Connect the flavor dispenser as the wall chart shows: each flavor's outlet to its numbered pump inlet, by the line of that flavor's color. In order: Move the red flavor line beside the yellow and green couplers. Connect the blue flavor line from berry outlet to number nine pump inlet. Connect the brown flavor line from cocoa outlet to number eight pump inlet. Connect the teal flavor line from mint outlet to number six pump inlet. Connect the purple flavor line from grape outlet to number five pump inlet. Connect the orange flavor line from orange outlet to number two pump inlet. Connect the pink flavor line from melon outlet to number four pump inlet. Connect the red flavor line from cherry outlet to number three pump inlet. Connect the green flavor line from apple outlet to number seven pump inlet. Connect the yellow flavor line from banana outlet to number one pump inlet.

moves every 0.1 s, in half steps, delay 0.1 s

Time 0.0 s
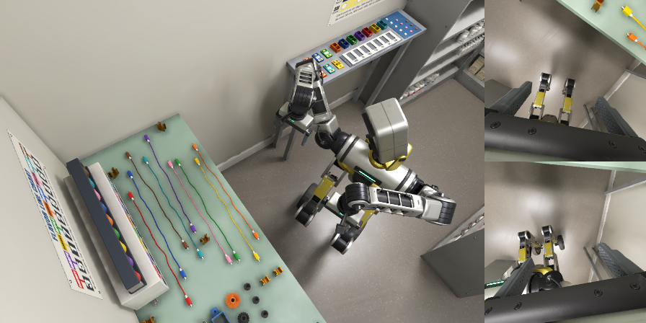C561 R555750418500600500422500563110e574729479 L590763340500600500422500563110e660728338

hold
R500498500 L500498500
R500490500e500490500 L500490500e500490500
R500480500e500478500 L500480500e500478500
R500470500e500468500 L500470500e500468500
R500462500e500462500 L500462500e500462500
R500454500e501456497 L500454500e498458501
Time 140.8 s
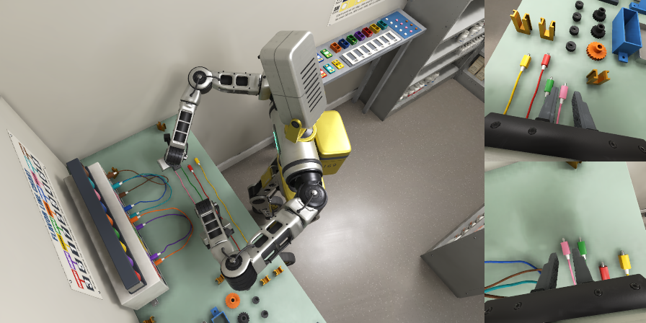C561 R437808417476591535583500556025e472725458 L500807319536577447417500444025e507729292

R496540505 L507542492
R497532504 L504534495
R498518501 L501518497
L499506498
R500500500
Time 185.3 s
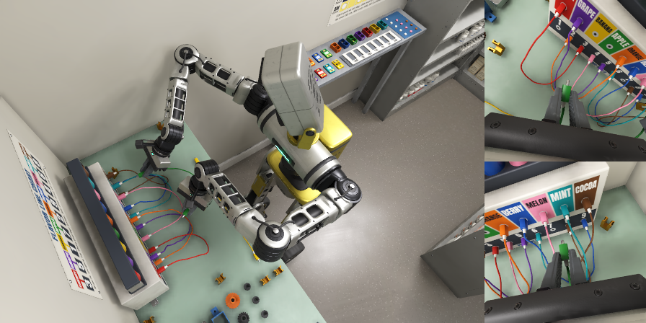C561 R419776387444577469451500587014e459715473 L464767347466590472418486556014e527708307

R467570476500496500500 L458490522505522504500
R470572477 L470494516504516503500
R470572477 L486496507501508502500
R474566475e482524448
R481550469 L500498500
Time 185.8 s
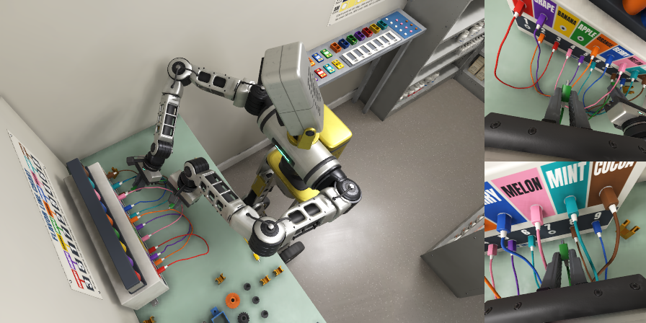C561 R409795380447577465444500583014e454721462 L452764353459589482432482571014e524709310

R490532464
R498522465
R499514469
R500506479
hold
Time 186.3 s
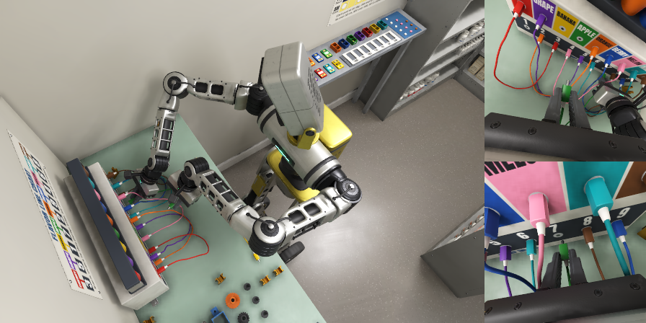C561 R406804371447577465444500583014e451725451 L452764353458589482432482571014e524709310

hold
hold
R491502496
R484502490499500503500
R482500487
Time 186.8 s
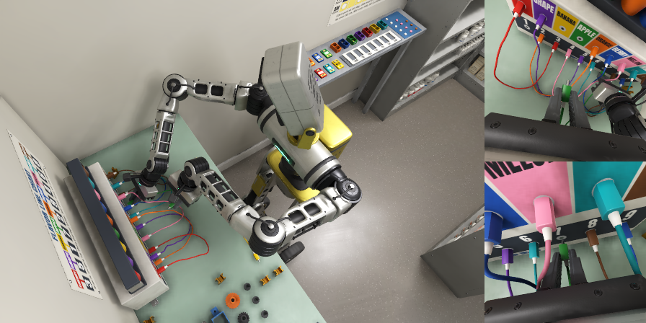C561 R405804369447577464444500583014e451725450 L452764353458589482432482571014e524709310

R483498489
R480498488
R476498485
hold
hold
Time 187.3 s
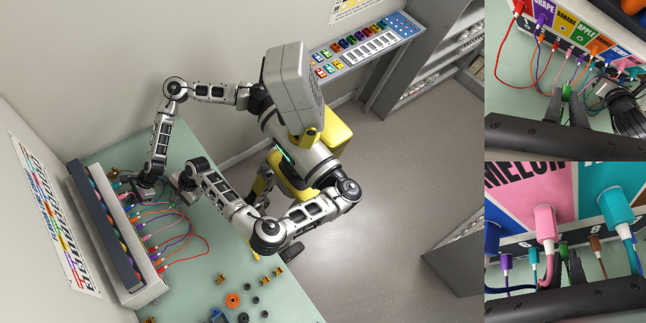C561 R403804368447577465444500583014e451726447 L453764353458589482432482571014e524709310

hold
hold
R480494488497500504500
hold
R485494492
R492494497
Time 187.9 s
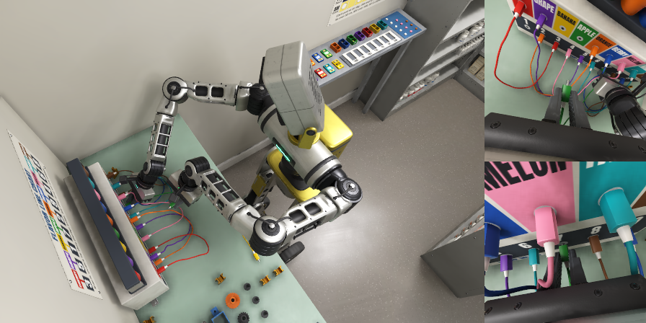C561 R403805368447578465445500583014e450726446 L452764353458589482432482571014e524709310

R498494501
R507494505
R515496510 L500500500
R520496512
R515498510
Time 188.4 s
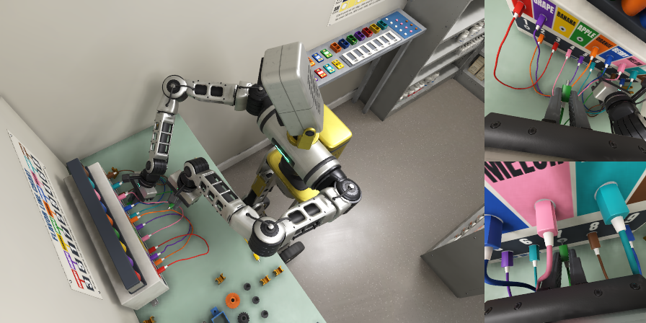C561 R405804369446576464444500583014e451726449 L452764353458589482432482571014e524709310

R507500505
hold
hold
hold
R495502496503500494500
R491500491506500490500
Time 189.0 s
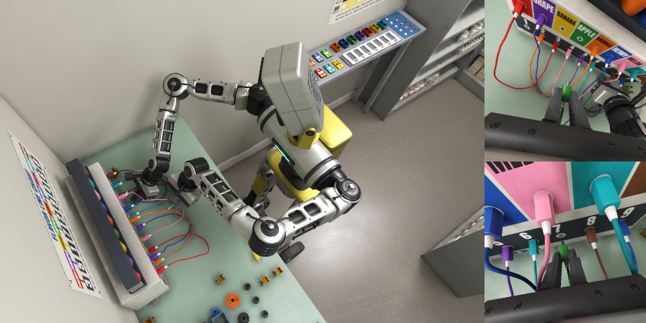C561 R406804371446576464444500583014e451726451 L452764353458589482432482571014e524709310

R487498489506500490500
R486498491
R484498490
R484500490
R480500488500500500500
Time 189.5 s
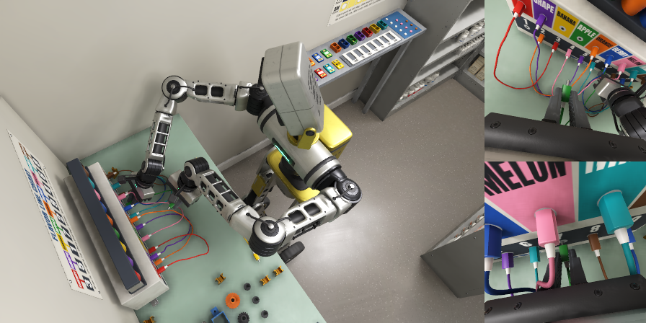C561 R404804368451581467444500583014e450724446 L452764353458589482432482571014e524709310

R479500486
R479500486
hold
hold
hold
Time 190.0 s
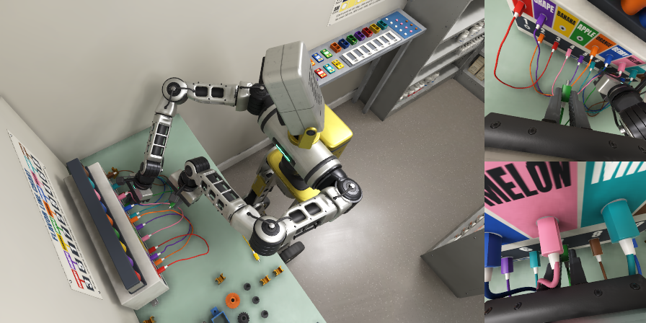C561 R402804367450580467444499583014e450725444 L452764353458589482432482571014e524709310

R490500494e501490493
R494500497
R499500498
R503502501
hold
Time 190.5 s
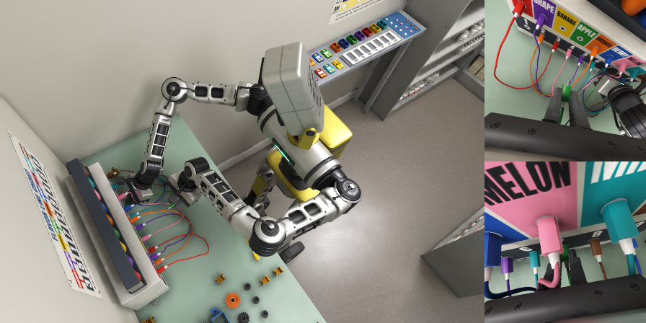C561 R402804367450580467444499583014e450724444 L452764353458589482432482571014e524709310

R503502501
hold
hold
R503502501502500495500
R503502501502500495511
hold
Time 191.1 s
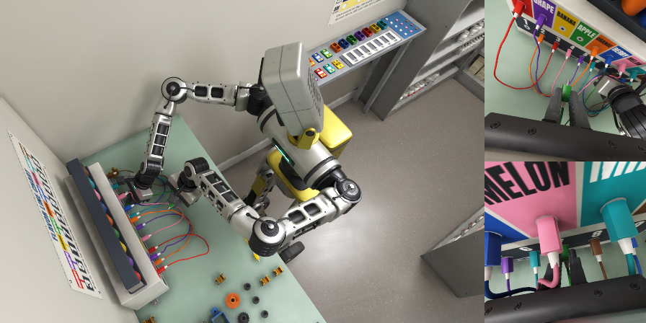C561 R402804367450580467444500583016e450724445 L452764353458589482432482571014e524709310

hold
hold
R499498503 L497502499500502500500
R507482512 L485512492504508503500
R517464523 L468522483509514504500
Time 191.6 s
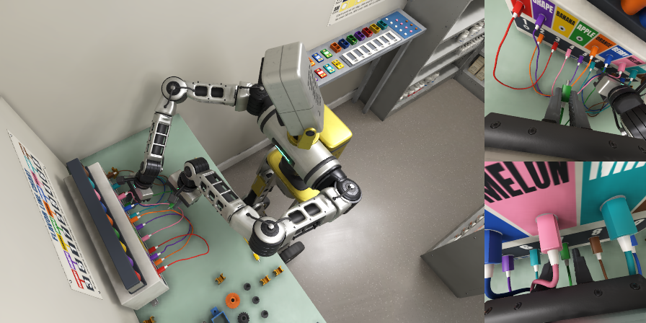C561 R403804368451581467444500583025e450723445 L452764353458589483433482572014e524709310

R532444535 L452534473513518507500
R545432547e517480579 L443542469515520508500
R552426552e523484587 L444546466513518507500
R556426554500504500500 L447546469507512505500
R561432556503512496500 L453546471
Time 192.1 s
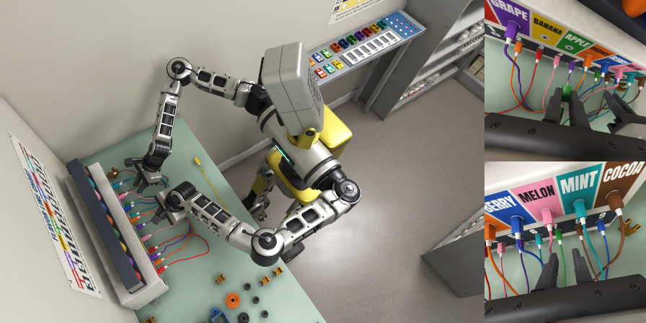C561 R413787379451581467445500583025e454718461 L438775345452588500446470579014e525720306

R568442557505520493500 L457542475501502502500
R568458552506528490500 L463532477
R566470549505534488500 L472518481
R564476545505536488500 L485508488
R562478544505536488500e507482505
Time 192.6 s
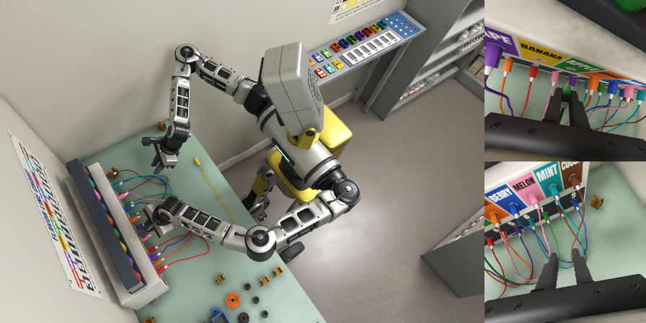C561 R431774393451585481465501594025e460714474 L429783338451587501447469579014e522728310

R553482536505530488500
R539486527504522491500 L500498500
R521494514502514495500
hold
hold
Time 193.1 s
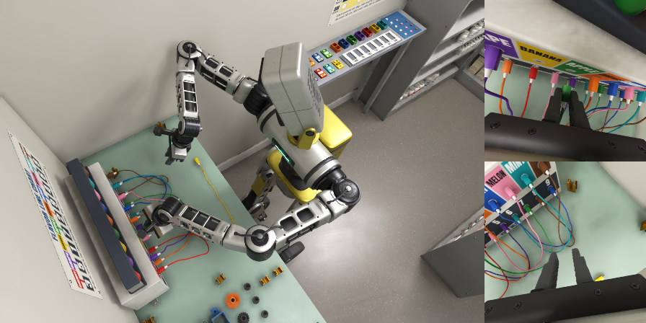C561 R441771400455589493485500599025e461711475 L428783338451587501447469579014e522728311

R500500500
L497500499
L493498495
L485498490
L483498489501500502500
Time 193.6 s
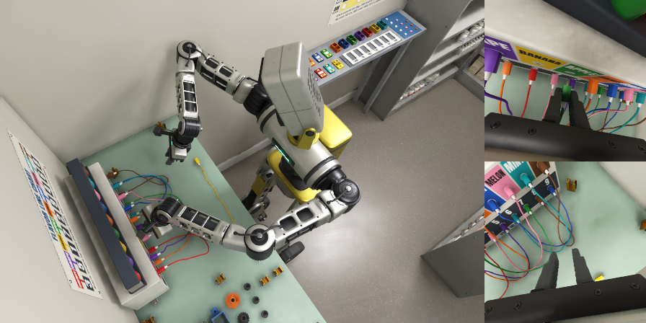C561 R441771400455589493485500599025e461711475 L427783337451587501447469579014e521728311

L484500490
L485500490
L485500490
L483500489
L480500488
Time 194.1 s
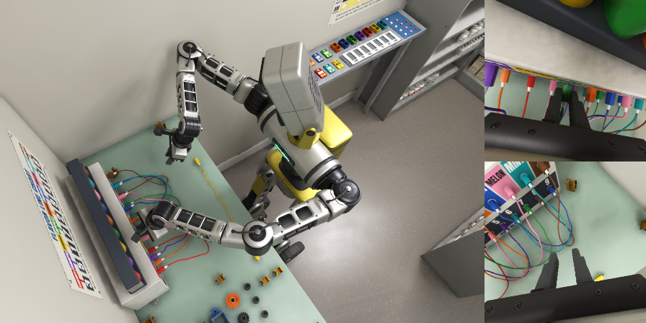C561 R442770401455589493485500599025e461711475 L424783335451587502447469579014e520729314

hold
L486500491
hold
hold
L493500495
L495500498
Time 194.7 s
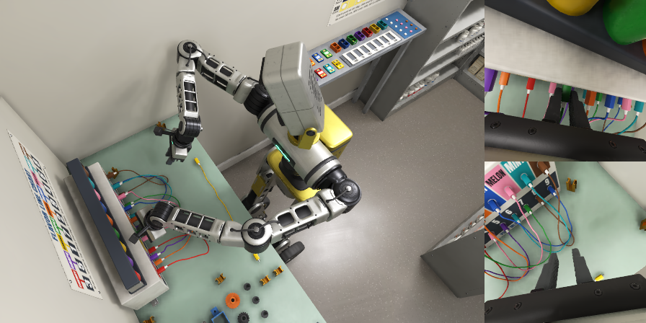C561 R442770401455589493485500599025e461711475 L423783335452588502447469579014e519729316

L498500501
L501500502
hold
hold
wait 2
L501500502500500500511
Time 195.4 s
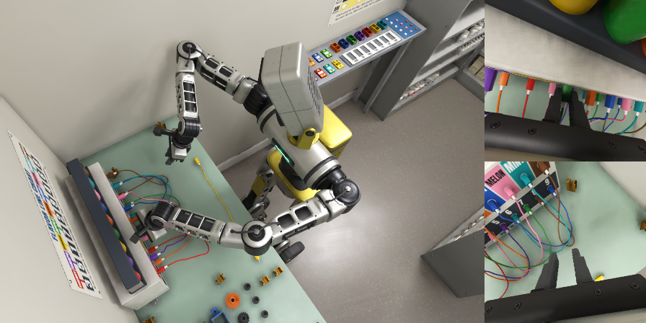C561 R441771400455589493485500599025e461711475 L423783335450587501447469579014e520729315

hold
hold
L502500499
R504504503500504500500 L508488498
R512510510500514500500 L518470500
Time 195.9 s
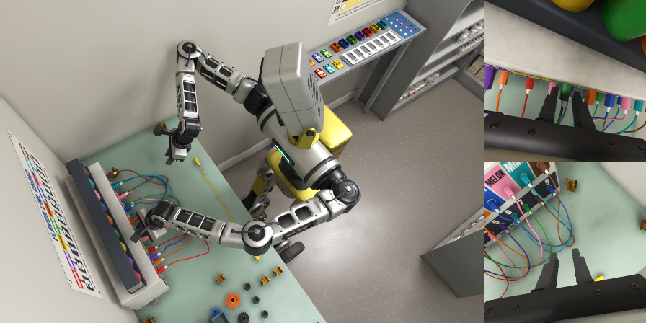C561 R441771400455589493485500599025e461711475 L423783335450587501447469579025e520729315

R520518517500526500500 L539454505500498500500
R526524520499534498500 L562444510499494498500
R530528523499536498500 L579458508496486500500
R530528523502538499500 L584484501494474501500
R528528524502538499500 L580506494493466499500
